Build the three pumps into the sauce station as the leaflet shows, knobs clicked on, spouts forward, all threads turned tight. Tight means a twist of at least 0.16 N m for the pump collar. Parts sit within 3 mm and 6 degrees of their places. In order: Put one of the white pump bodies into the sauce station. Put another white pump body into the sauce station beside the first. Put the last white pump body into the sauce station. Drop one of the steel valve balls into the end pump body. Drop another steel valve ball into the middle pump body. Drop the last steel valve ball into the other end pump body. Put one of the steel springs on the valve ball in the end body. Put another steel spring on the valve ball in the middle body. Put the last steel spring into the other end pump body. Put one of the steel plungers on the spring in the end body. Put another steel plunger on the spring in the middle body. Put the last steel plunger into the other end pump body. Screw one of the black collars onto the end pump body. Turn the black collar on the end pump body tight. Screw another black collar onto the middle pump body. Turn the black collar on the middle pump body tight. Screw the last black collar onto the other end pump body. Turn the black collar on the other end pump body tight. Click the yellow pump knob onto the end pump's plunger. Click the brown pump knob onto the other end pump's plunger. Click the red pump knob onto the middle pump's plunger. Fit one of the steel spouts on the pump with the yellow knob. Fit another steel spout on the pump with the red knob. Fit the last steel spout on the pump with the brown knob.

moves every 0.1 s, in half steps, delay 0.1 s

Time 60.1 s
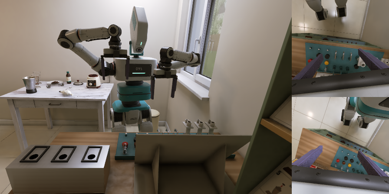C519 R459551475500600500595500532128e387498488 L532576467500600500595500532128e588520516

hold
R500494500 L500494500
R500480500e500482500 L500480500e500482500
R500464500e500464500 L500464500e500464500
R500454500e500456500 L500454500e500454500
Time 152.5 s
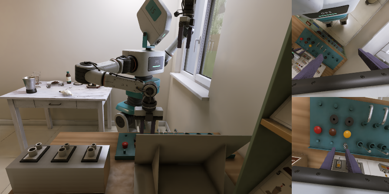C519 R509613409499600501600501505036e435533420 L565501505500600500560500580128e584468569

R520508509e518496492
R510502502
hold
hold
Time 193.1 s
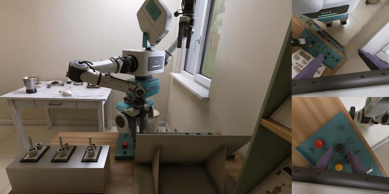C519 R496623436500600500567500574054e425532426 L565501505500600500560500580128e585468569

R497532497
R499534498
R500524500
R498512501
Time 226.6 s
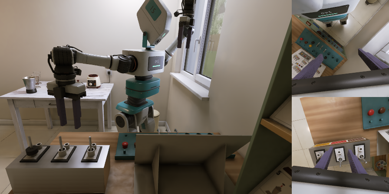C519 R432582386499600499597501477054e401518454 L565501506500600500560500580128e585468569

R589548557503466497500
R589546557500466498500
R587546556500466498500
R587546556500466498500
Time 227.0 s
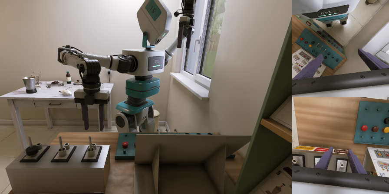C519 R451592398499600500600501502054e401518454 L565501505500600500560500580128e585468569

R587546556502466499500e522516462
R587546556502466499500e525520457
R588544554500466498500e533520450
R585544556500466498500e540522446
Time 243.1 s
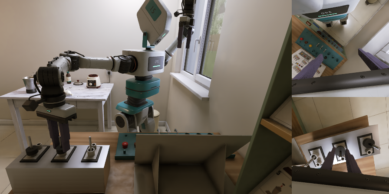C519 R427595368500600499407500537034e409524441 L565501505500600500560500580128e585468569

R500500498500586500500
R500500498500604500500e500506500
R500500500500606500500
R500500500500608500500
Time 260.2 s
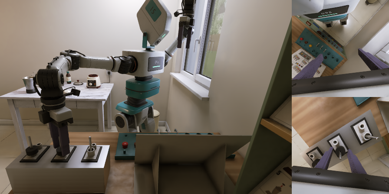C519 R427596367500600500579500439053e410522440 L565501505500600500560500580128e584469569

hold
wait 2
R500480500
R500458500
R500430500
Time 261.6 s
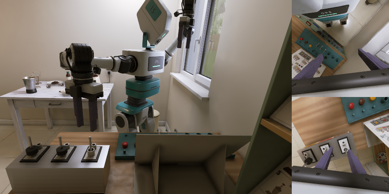C519 R451577377499600499592500460053e411523439 L565501506500600500560500580128e585468569

R600538539502472499500
R598538538500470498500
R598538538500470498500
R598538538500472500500
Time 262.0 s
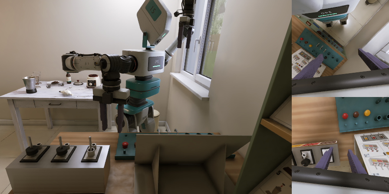C519 R473585385500600500598500482053e416525433 L565501505500600500560500580128e585468569

R598538538500472500500
R598538538500472498500
R598538538500472498500
R598538536500472498500
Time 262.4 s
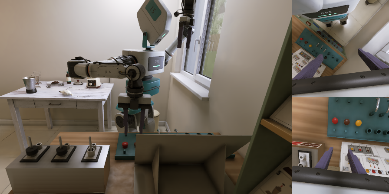C519 R494593394499600500600501503053e426531425 L565501505500600500560500580128e585468569

R598538538500470498500
R598538538500470500500
R596538538500472500500e582532475
R596538538500472498500e581526481
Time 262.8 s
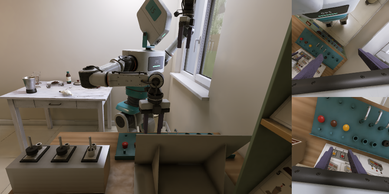C519 R516602402500600500597500525053e443539418 L565501505500600500560500580128e585468569

R598536538500472498500
R598538538500472500500
R598538536498472500500
R598538536499472498500
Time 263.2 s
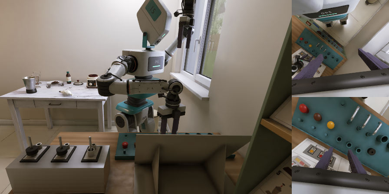C519 R537610411499600501589501545053e463546414 L565501505500600500560500580128e584468569

R598536538499472498500
R596536538500472498500
R592536537500472498500
R577530529499476498500
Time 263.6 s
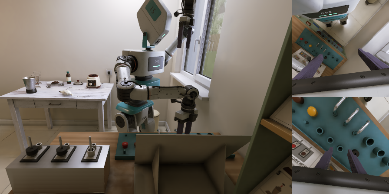C519 R558618419499600501578500563053e484552417 L565501505500600500560500580128e584468569

R560524523499482498500e557504520
R540516514499490498500
R523510508500494498500
R509504504
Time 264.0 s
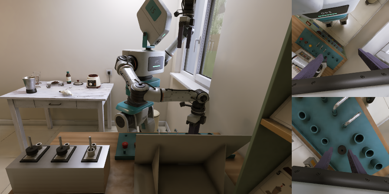C519 R572624424500600500568500573053e497554422 L565501506500600500560500580128e585468569

hold
R500500500498500500500
hold
hold
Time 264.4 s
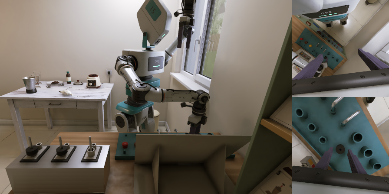C519 R573624425500600500567500574053e498554422 L565501505500600500560500580128e585468569

R500514500
R500528500
R500530500
R500520498
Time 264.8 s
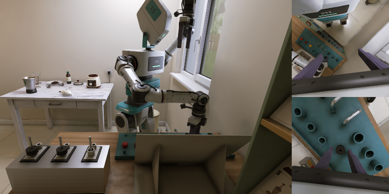C519 R573627425500600500567500574053e498555423 L565501506500600500560500580128e585468569

R500510500
hold
hold
R500500500500500500460
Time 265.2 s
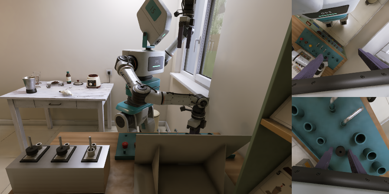C519 R573630425500600500567500574053e498556423 L565501505500600500560500580128e585468569

R500500500500500500460
R500500500500500500460
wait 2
R500500500500500500465
hold
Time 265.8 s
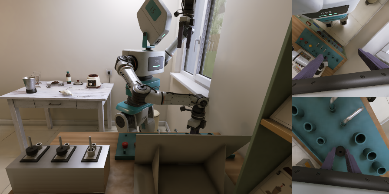C519 R573630425500600500567500574034e498556423 L565501505500600500560500580128e585468569

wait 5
R500482500
R495462497500496500500
R472450487500486500500
R447446475502476500500
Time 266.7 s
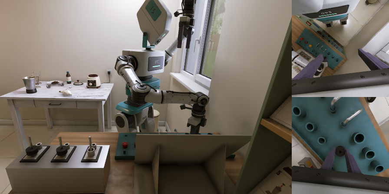C519 R573626425500600499566500575034e497555423 L565501505500600500560500580128e585468569

R430450468502468500500
R422454464501464502500
R420458464500464502500
R420458464500464500500e420470482
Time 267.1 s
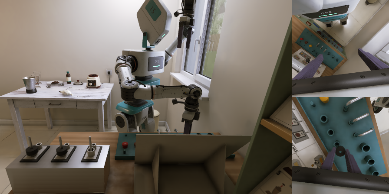C519 R559615418500600500548500588034e483550417 L565501505500600500560500580128e585468569

R420460466501464502500e423466487
R420460464501464502500
R420460464500462502500
R420458464500462500500
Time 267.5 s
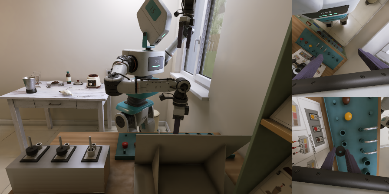C519 R541606410501600500522500598034e466543414 L565501505500600500560500580128e585468569

R420458464500464500500
R420458464501464502500
R422458464500464502500
R422460464500464502500
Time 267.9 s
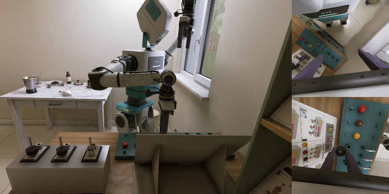C519 R524597402501600500494500600034e450538415 L565501505500600500560500580128e585468569

R420460464500464502500
R420460464500462500500
R420460464500462500500
R420462464500464500500
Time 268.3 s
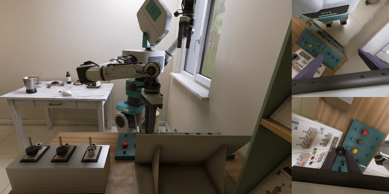C519 R507588395501600500466500594034e436533420 L565501505500600500560500580128e585468569

R420468464500464502500
R422474464500462502500
R420478464500462502500
R420480464500464500500
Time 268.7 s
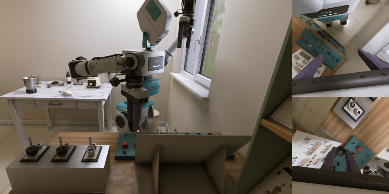C519 R489581387500600500442500581034e426530425 L565501506500600500560500580128e585468569

R420480464500464500500
R420480464500462502500
R422480464498462501500
R424482465498464500500
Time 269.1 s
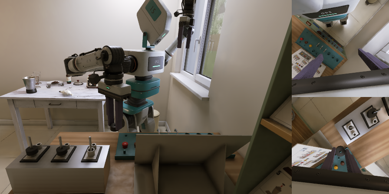C519 R472576379500600501421500562034e420527430 L565501506500600500560500580128e585468569

R433484471500470500500
R446486476500476502500
R463492483500482502500
R478494490500490502500e498506500
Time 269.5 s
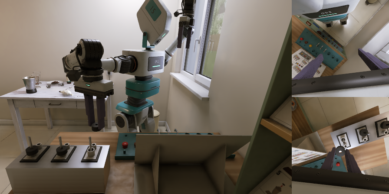C519 R457573372501600501409500542034e417526432 L565501505500600500560500580128e585468569

R491498496
R499500498500498500500
hold
hold
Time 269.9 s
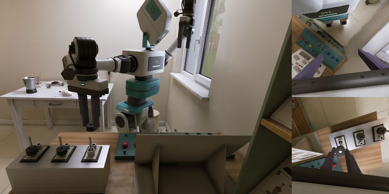C519 R454572371500600501407500538034e417527432 L565501505500600500560500580128e585468569

R497512495
R495524488
R495532486
R497534489498500500500
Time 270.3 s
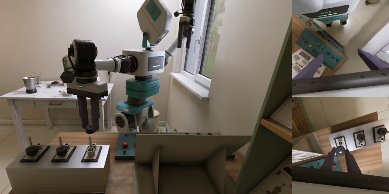C519 R454575370500600501407500537034e417527432 L565501506500600500560500580128e585468569

R498530493
R498526500
R500524500
R500526500
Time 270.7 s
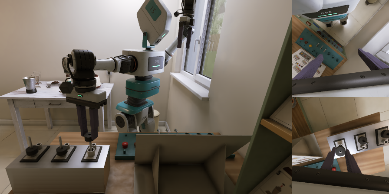C519 R453581368500600500407500537034e416527433 L565501506500600500560500580128e585468569

R500534500
R500542500
R500538500
R500530500
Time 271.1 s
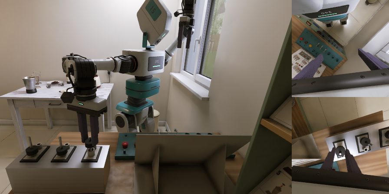C519 R453589368500600500407500537034e416527433 L565501506500600500560500580128e585468569

R500520500
R500514500
hold
R500502500
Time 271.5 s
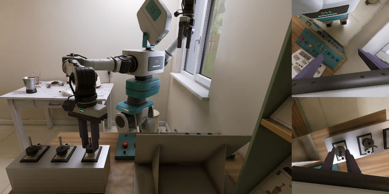C519 R453594368500600500407500537034e416527434 L565501505500600500560500580128e585468569

hold
hold
R500502500500544500500
R500502500500586500500
R500502500500602500500
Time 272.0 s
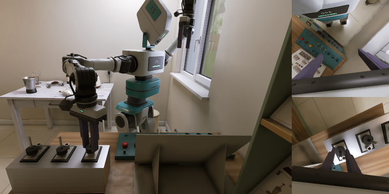C519 R453594368500600500418500557034e416526433 L565501506500600500560500580128e585468569

R500502500500602500500
R500502500500602500500
R500502500500602500500e498508500
R500502500500602500500
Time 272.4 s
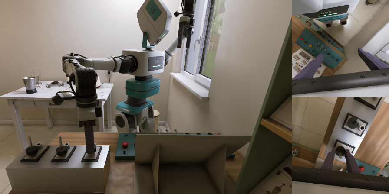C519 R453594368500600500480500598034e416526434 L565501506500600500560500580128e585468569

R500502498500602500500
R500502498500602500500
R500502498500604500500
R500502498498604500500
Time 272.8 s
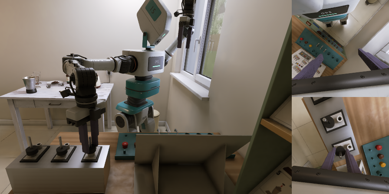C519 R453594368500600500554500584034e416527433 L565501506500600500560500580128e585468569

R500502498498602500500
R500502500500602498500
R500502500500602498500
R500502500500602500500
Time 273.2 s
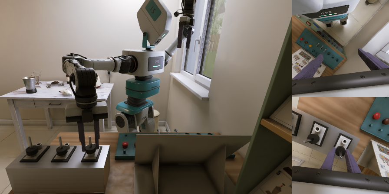C519 R453594368500600500598500522034e415526434 L565501506500600500560500580128e585468569

R500502500500602500500
R500502500500602500500
R500502500500602500500
R500502500500602500500e501508496
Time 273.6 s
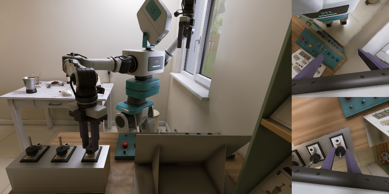C519 R453594368500600500585500448034e416526434 L565501506500600500560500580128e585468569

R500502500500602498500
R500502500500602498500
R500502500500604500500
R500502500500604500500
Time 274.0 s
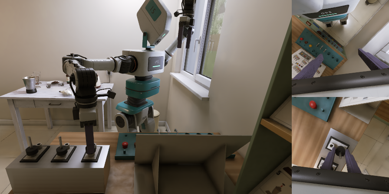C519 R453594368500600500525500403034e416527433 L565501506500600500560500580128e585468569

R500502500500602500500
R500502500500602500500
R500502500500596500500
R500502500500560500500
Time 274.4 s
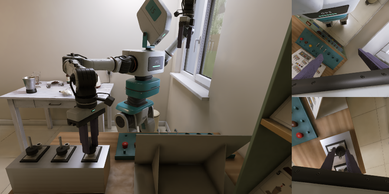C519 R453594368500600500451500413034e416526433 L565501506500600500560500580128e585468569

hold
hold
R500502500500500500500
R500502500500500500511
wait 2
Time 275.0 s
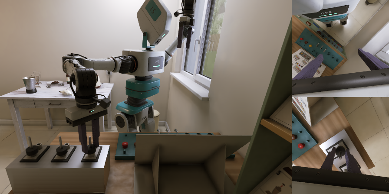C519 R453594368500600500436500423034e416526433 L565501506500600500560500580128e585468569

hold
R500500500500492500500
R500500500500454500500
R500500500500414500500
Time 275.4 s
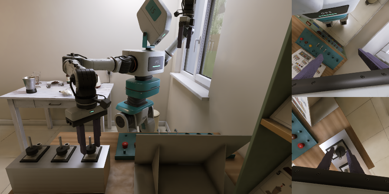C519 R453595368500600500438500422045e416526433 L565501505500600500560500580128e585468569

R500500500500396500500
R500500500500392500500e498506500
R500500500500392500500
R500498498500392500500
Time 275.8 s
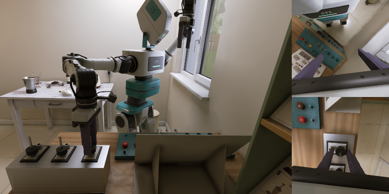C519 R453595368500600500505500400045e416526433 L565501506500600500560500580128e585468569

R498500500500392500500
R500500500500392500500
R500500500500392500500
R500500500500392500500
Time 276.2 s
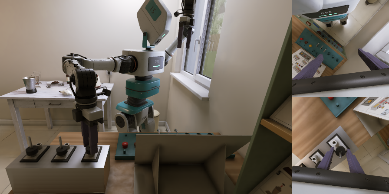C519 R453595368500600500576500435045e415526434 L565501505500600500560500580128e585468569

R500500500500392500500
R500500500500392500500
R500500500500392500500
R500500500500392502500e498510500
